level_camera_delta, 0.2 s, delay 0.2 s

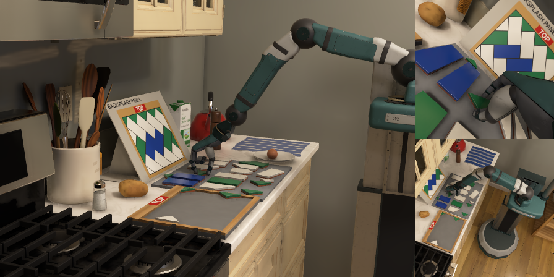R -5 516 1944, 0 100 1, -95 0 31, 17, tips 15 25 125, 15 70 126, 6 44 74. Base. Camera 540, 1 20 98, 100 -3 0

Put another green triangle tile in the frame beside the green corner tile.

R500501500500500500483t501511497i502489497m500500498 B500500500
